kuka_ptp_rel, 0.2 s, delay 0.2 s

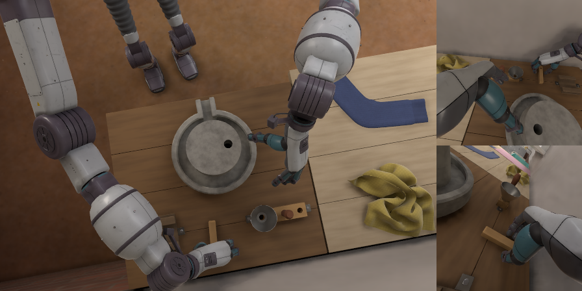R joints 86 15 -48 44 78 -70 -60, 927 -80 781, -1 0 -100, 29 96 -1, 46, tips 22 24 153, 29 90 155, 6 90 154. L joints 74 45 -42 108 59 -80 67, 743 148 959, -16 -50 -85, -95 -16 28, 119, tips 22 14 151, 30 -130 153, 6 -130 155. Torso joints 446. Camera 784 -5 1881, -13 5 -99, 38 93 0

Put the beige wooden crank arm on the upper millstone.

R: PTP_REL {A1 -0.02, A2 0.05, A3 0.01, A4 0.12, A5 -0.01, A6 -0.01, A7 0.06}
R: GRIP(31.5)
R: SET_thumb({thumb_x 0.1, thumb_y 3.2, thumb_z 0.0})
R: SET_index({index_x 0.0, index_y -3.1, index_z 0.1})
R: SET_middle({middle_x 0.0, middle_y -3.2, middle_z 0.0})
L: PTP_REL {A1 0.01, A2 0.01, A3 0.01, A4 0.05, A5 -0.01, A6 -0.02, A7 0.03}
